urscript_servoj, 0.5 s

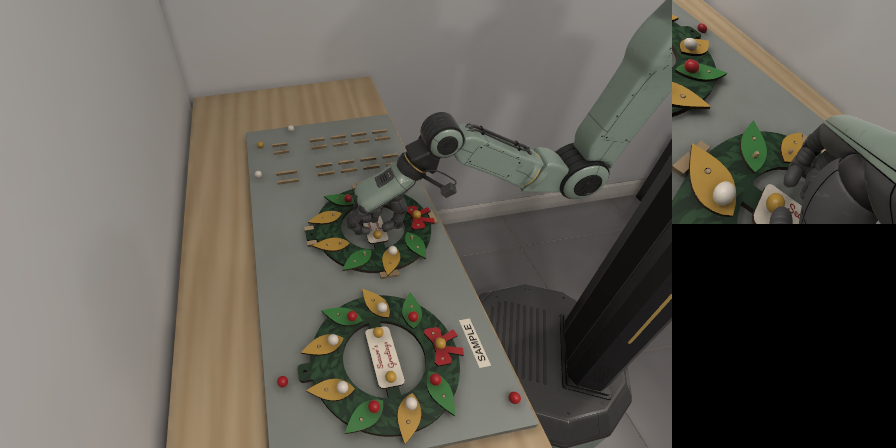R joints -23 6 112 3 -79 -4, 549 234 902, 3 1 -100, 88 47 3, 13, tips 22 34 128, 23 79 131, 8 52 89, -13 48 78. Torso joints 688. Base. Camera 410 901 1636, 23 -65 -72, -95 -30 -3
servoj([-0.4062, 0.0967, 1.9634, 0.0515, -1.3865, -0.0745])
rq_move(227)
set_thumb([0.022, 0.034, 0.128])
set_index([0.023, 0.079, 0.131])
set_middle([0.008, 0.052, 0.089])
set_ring([-0.013, 0.048, 0.078])
set_torso([0.688])
set_base([0.000, 0.000, 0.0000])

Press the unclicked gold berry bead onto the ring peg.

servoj([-0.4168, 0.1183, 1.9294, 0.0472, -1.3338, -0.0669])
rq_move(226)
set_thumb([0.022, 0.033, 0.128])
set_ring([-0.013, 0.048, 0.079])
